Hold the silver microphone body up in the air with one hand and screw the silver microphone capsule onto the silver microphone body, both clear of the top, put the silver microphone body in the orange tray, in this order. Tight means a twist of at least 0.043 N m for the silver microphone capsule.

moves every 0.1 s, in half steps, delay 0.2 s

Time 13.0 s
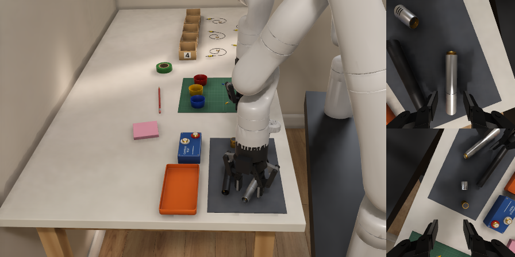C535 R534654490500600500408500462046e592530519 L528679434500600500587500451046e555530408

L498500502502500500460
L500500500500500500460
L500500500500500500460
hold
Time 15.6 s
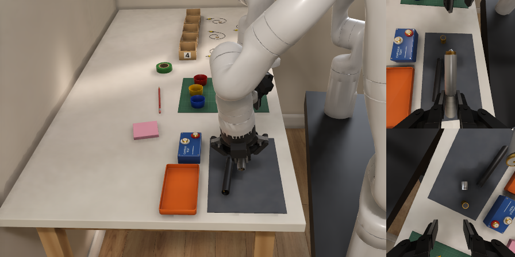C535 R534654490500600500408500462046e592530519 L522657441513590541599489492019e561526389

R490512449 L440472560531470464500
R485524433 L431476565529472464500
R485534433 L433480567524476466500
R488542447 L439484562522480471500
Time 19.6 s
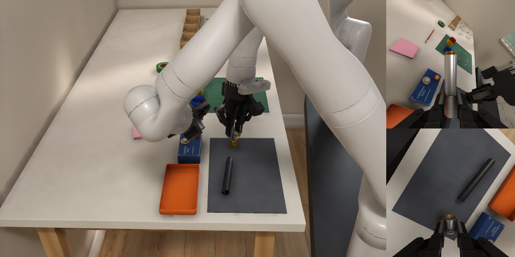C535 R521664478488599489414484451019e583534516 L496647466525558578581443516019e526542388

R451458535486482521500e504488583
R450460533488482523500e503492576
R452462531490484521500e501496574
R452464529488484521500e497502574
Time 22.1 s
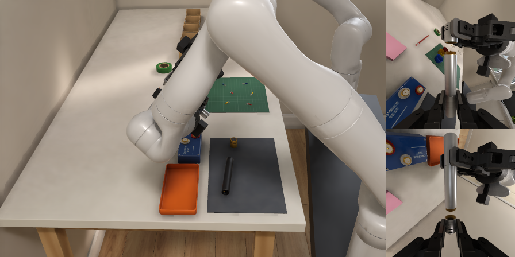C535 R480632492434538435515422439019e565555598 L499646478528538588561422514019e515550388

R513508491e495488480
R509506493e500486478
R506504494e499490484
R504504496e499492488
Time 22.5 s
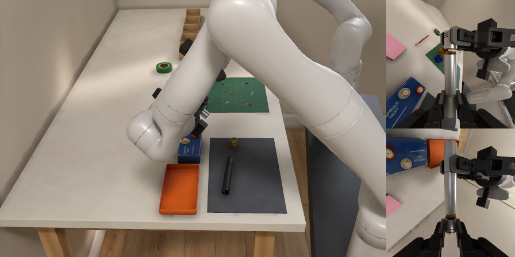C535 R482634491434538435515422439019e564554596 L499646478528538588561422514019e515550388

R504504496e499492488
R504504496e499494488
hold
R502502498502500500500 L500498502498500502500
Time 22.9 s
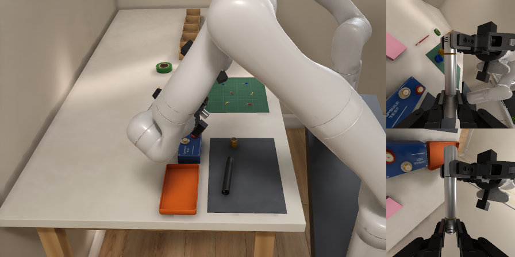C535 R483635490434538435515422439019e564552593 L499646478528538588561422514019e515550388

R502502498510506495500 L500498502489494507500
R502502498521514487500 L502498502481486513500
R502500496525516484500 L502496500477484516500
R502500498525518484500 L500496500475484516500
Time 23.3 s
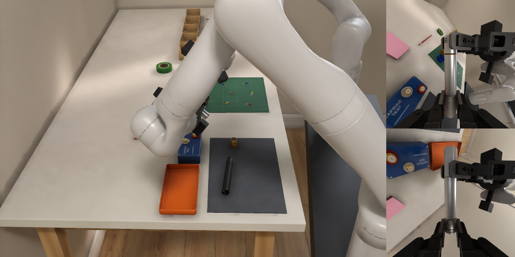C535 R483635490433543439511425435019e566548589 L499646478524543587563425520019e517548388

R502500498523516486500 L500496502479486515500
R502498498519512487500 L500496500483490513500
R502500498515510489500 L498498502485492511500
R504498498510508495500 L500498502489496507500
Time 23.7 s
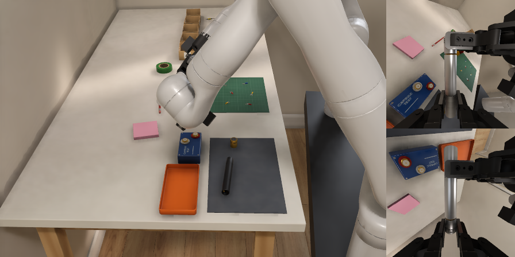C535 R483635490432559456495437422019e578532562 L499646478508559580566437540019e533537392

R502496498
hold
L498500500500500500500
hold
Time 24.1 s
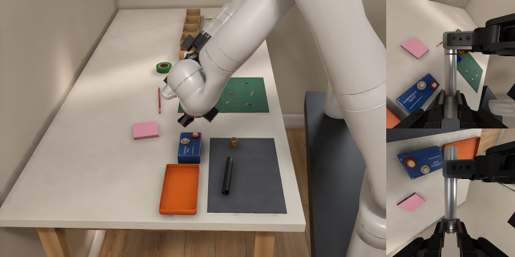C535 R483634490432564463489442419019e585529549 L499646478503564577568442545019e540533394

R502500498500498500515
R502502498
hold
R502502498500500498500
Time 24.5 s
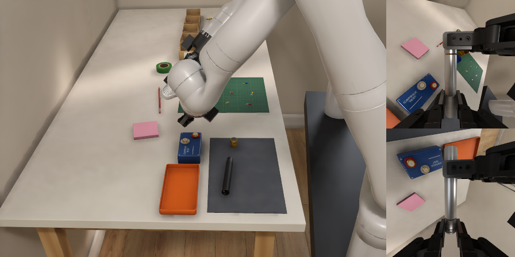C535 R483634490432564463490442419019e585529549 L499646478503564577568442545019e540533394

hold
hold
hold
R502500500496498502500 L500500496500504504500
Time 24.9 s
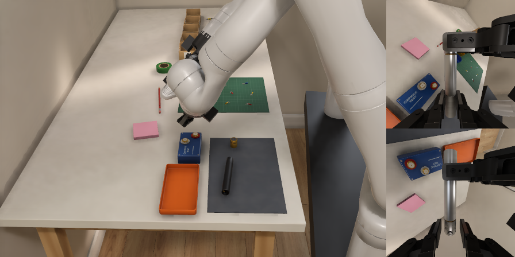C535 R483635489433564463489442419034e585529549 L499646478503564577568442546019e540533394

R506500500488494503500 L499502492499510508500
R508500501484494505500 L497502490497514512500
R510496499481490507500 L495504486497518514500
R514496495479486509500 L493502483497524518500
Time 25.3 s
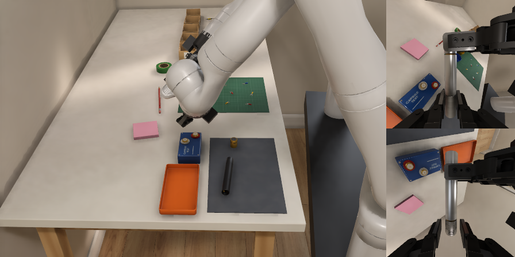C535 R484635490433561458492438422034e583530555 L499646477504565576572445543019e540533394

R512496501477484512500 L491504483497526520500
R516494497479478517500 L489500481496530522500e494504506
R520494499480476521500 L487500481496534524500
R520494497486472525500 L485498483498538526500
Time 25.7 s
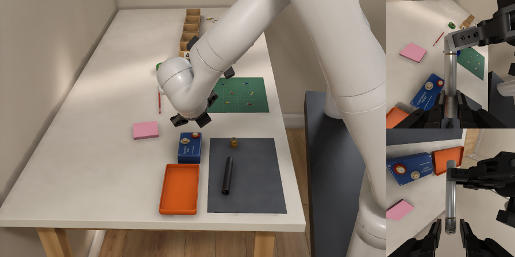C535 R487633489434549443504427432034e576537576 L498647473509568573586458529019e539534393

R520494495492472528500 L483498485498540526500
R520494495502474528500 L481496487498540524500
R520494495510474527500 L485496491498540524500
R519494493518476525500e506514523 L484494493500540524500
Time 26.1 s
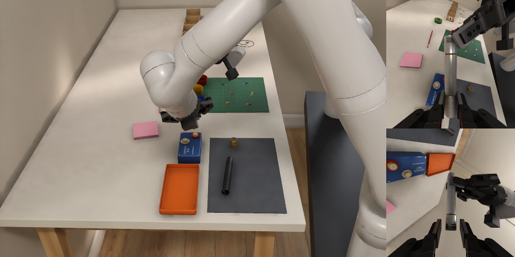C535 R492632489439533428530425441034e567554600 L494646469515572567597476503019e536535393

R516494495524480524500e519474485 L482492499500540522500
R519494489533482520500e533440452 L482492501500540522500
R517494493539488519500 L486490505502542522500
R519492489545492515500 L488490505503542520500
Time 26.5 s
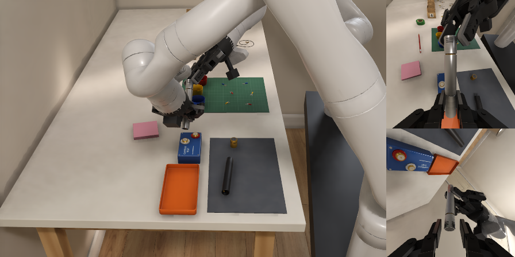C535 R496630488446534423553443438034e569556604 L490645468522576561596494473019e532538394

R519494489549496512500 L487488509505540520500
R515494489546500507500 L491490509503534516500
R510494495536504503500 L493492508503526510500
R506496498520504501500 L496496506502514506500
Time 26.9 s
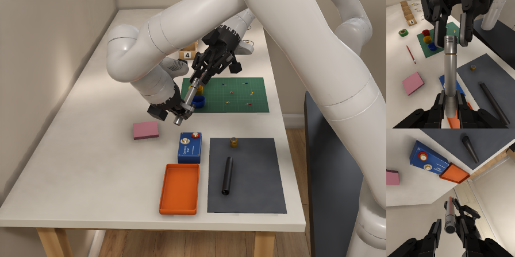C535 R500629485445552434563473427034e581538586 L487643469527579555583510445019e528541395

hold
hold
R500500500 L500498500500500500500
hold
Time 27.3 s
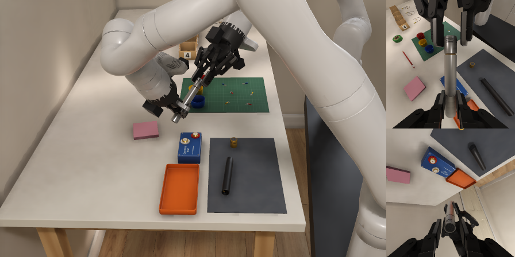C535 R501628485443559443561484423034e590531573 L487642470529580553577513438019e526542396

hold
R500502500500500500495
R500502500500500500479
hold
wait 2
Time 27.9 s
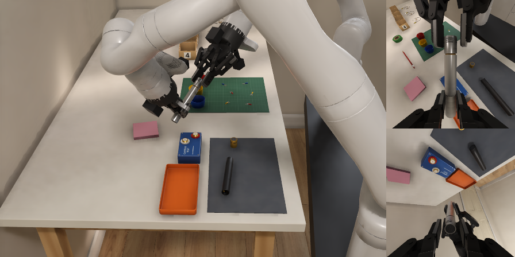C535 R501629485443559443561484423034e590531573 L487642470529580553577513437019e526542396

hold
hold
R500500500494504496500
R500500500474524476493
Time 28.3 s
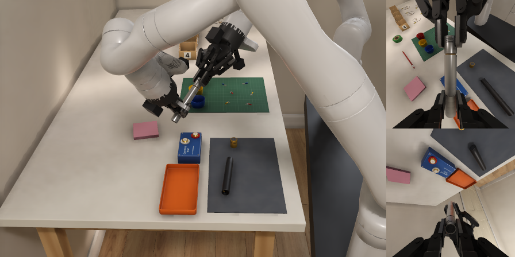C535 R501629485443559443561484423019e590530573 L487642470529580553577513437019e526542396

R500500500451548454504
R500500500440558444500
R500500500438560441500
R500500500438560441500
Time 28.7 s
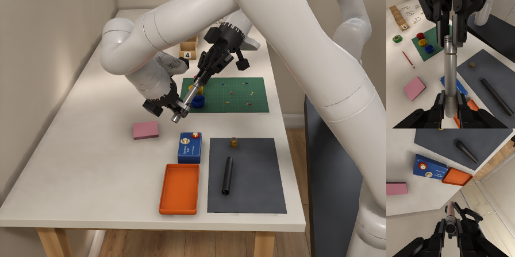C535 R501628485443558443540459418019e589531574 L487642470529580553577513437019e526542396

R500500500440558444500
R500500500440558444500
R500500500440560442500
R500500500440560442500
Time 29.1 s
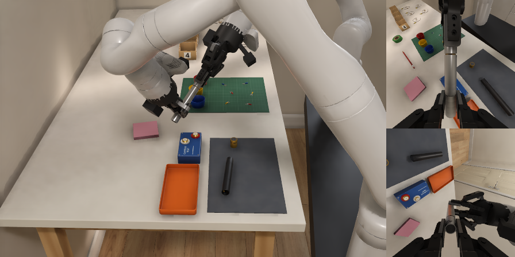C535 R501629485443559442477421443019e588532576 L487642470529580553577513437019e526542396

R500500500440560444500
R500500500440560444500
R500500500440560444500
R500500500440560444500
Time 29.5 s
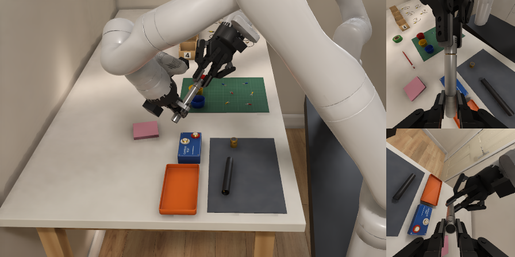C535 R501629485443559442427432502019e587533578 L487642470529580553577513437019e526542396

R500500500440560444500
R500500500440560444500
R500500500440560444500e491510519
R500500500440560442500e489512519
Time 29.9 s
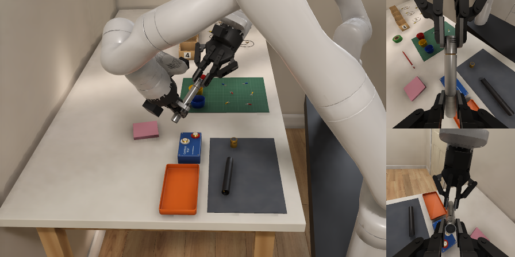C535 R501628485443558442422483560019e586534580 L487642470529580553577513437019e526542396

R500500500436564437500e488514521
R500502500431568433500e484518527
R502502500432568435500e482522531
R502500500438564439500e478526534
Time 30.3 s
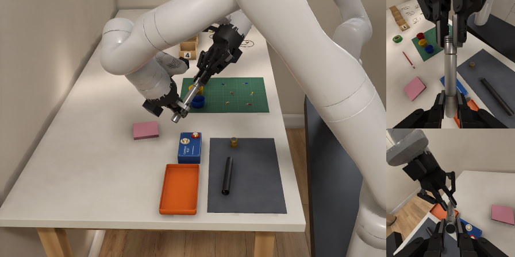C535 R501628485443558442456538581019e584536584 L487642470529580553577513437019e526542396

R500500500448554448500
R500502500457542459500e471536540
R500502500463536463500e471536538
R500500500464534465500
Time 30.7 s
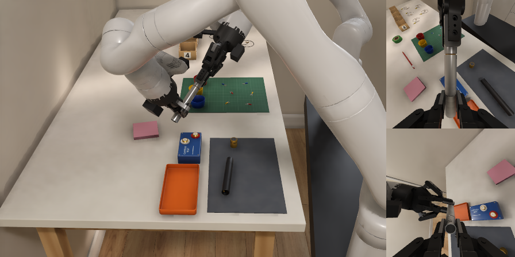C535 R501628485443558442516577562019e579542591 L487642470530580553577513437019e526542396

R500500500466534468500
R500500500466534468500
R500500500466532468500e478528523
R500500500468532470500
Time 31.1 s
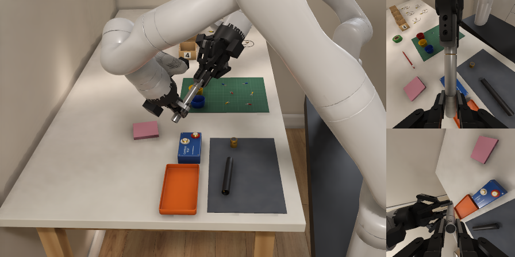C535 R501629485443558442552580530019e573549597 L487642470529580553577513437019e526542396

R500500500468532470500
R502500498468532470500
R500500500466530470500e483526517
R500500500468530470500e483526517
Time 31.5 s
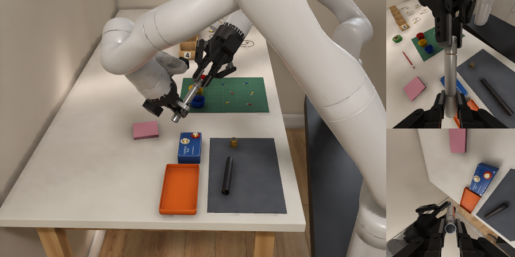C535 R501629485443558443574568495019e569554601 L487642470529580553577513437019e526542396

R500500500468532470500e485522513
R502500498468532470500e485520511
R500500500468530470500e487520511
R500500500470530470500e487520511
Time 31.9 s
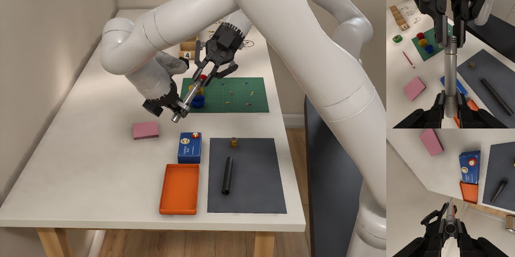C535 R501629485443558442582543462019e565559604 L487642470529580553577513437019e526542396

R500500500470530470500e487520509
R500500500468530472500
R500500500468530472500
R502500500470530470500
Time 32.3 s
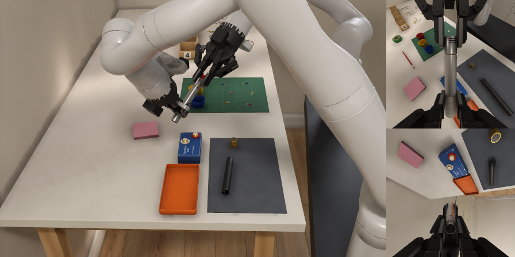C535 R501629485443559443576512437019e562563606 L487642470529580553577513437019e526542396

R500500500472528472500e479530511
R500500500481518483500e479532513
hold
hold
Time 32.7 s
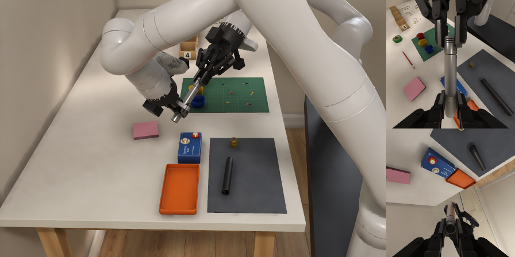C535 R501629485443559442559480422019e559568607 L487642470529580553577513437019e526542396

hold
R500500500500500500510
hold
hold
hold
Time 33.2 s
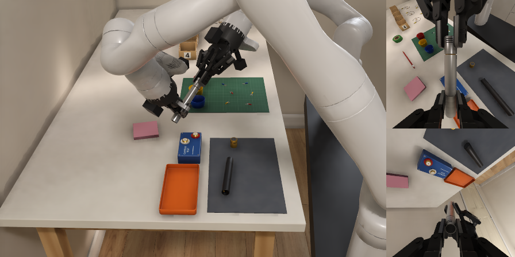C535 R501629485443558442556476421019e558569608 L487642470529580553577513437019e526542396

hold
hold
R500500500509490509500e515478493
R500500500524476524500e542440479
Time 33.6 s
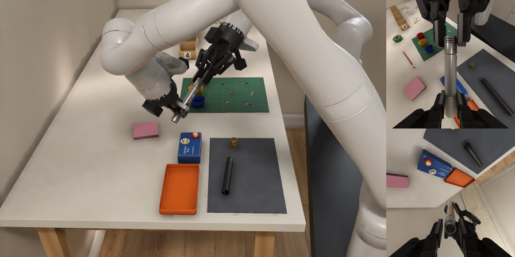C535 R501629485443558442556476421029e558569608 L487642470529580553577513438019e526542396

R500500500534466532500e561414462
R502500500537462537500e570406449
R500498502539460539500e573406435
R502500502541460539500e569414427
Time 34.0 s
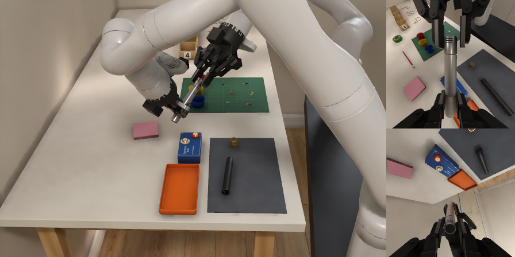C535 R501629485443558442570498429029e566558603 L487642470529580553577513437019e526542396

R500500502543458539500e553438436
R502500500545454543500e535460454
R500500502551450550500e527470464
R504502500558442554500e522476467
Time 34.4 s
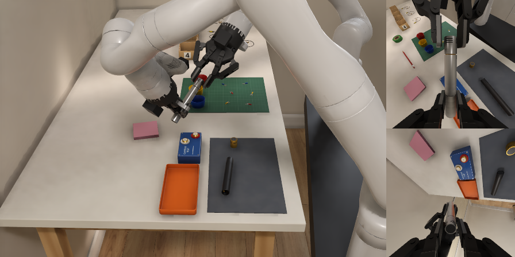C535 R501629485443558442582538458029e579541590 L487642470529580553577513437019e526542396

R502500500560440556500
R498498500564438561500
R500500498562438561500
R500500500558440556500
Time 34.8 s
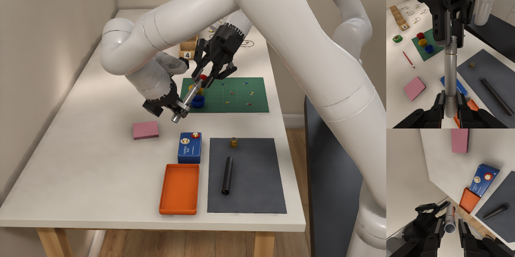C535 R501629485443558442565575512029e584536584 L487642470529580553577513437019e526542396

R500500502558442556500
R500498498558442558500
R500500500558442556500
R500500502558442556500
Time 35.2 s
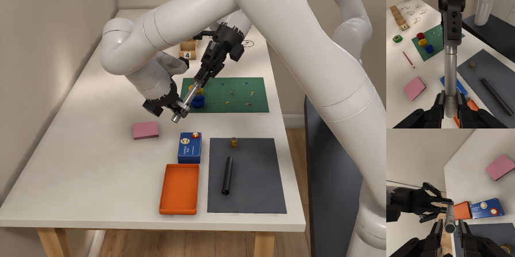C535 R501629485443558442508574566029e586535581 L487642470529580553577513437019e526542396

R500500500558442556500
R500500500558442556500
R500500498558442556500
R500500500558442556500
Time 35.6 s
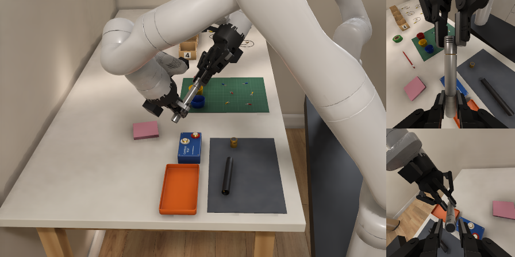C535 R501629485443558442449530580029e587533579 L487642470529580553577513437019e526542396

R500500500558442556500
R500500502560442558500
R500500500560440556500
R500500500558442556500
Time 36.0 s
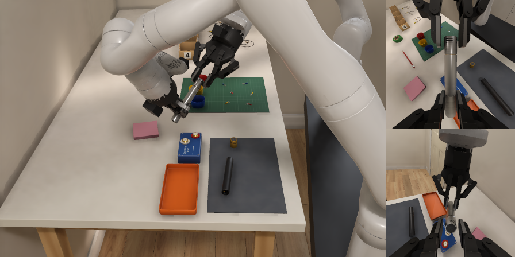C535 R501629485443558442418468548029e588532577 L487642470529580553577513437019e526542396

R500500500558442556500
R502500496558442556500
R500500500558442556500
R500500502558442554500
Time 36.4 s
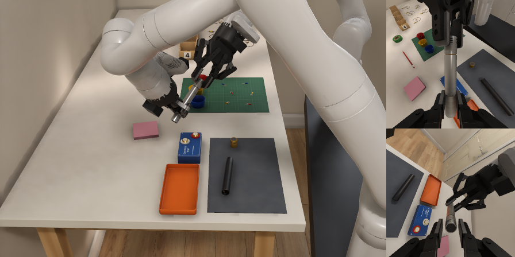C535 R501629485443558442436424488029e589531574 L487642470529580553577513437019e526542396

R500500500556444552500
R500500498553448550500
R500500500549452548500
R500500500545456543500
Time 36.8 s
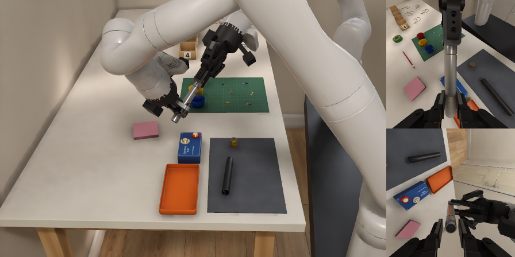C535 R501629485443558442488424436029e590530571 L487642470529580553577513437019e526542396

R500500500541460539500e517486453
R500500500538464535500e520486445
R502500500532470530500e515490457
R500500500517484517500e508496476
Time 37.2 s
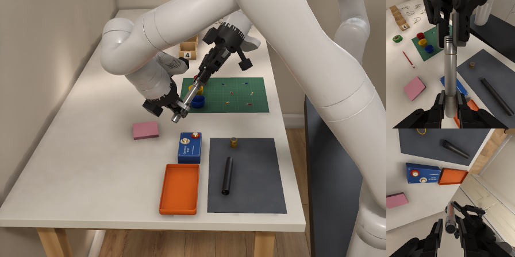C535 R501629485443558442537455419029e594527562 L487642470529580553577513437019e526542396

R500500500506496504500
R500500502
R502500500500500500484
R500500500
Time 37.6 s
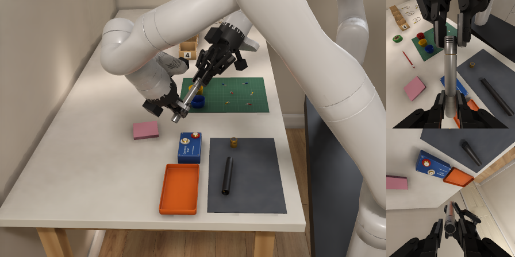C535 R501629485443558442554474420029e596526556 L487642470529580553577513437019e526542396

hold
hold
hold
hold
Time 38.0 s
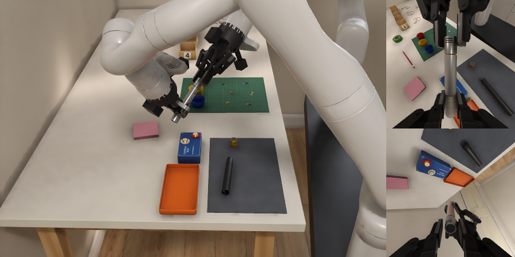C535 R501628485443558442554474420029e596526556 L487642470529580553577513437019e526542396

hold
hold
R500500500494504494493
R500500500481518481504e492504524
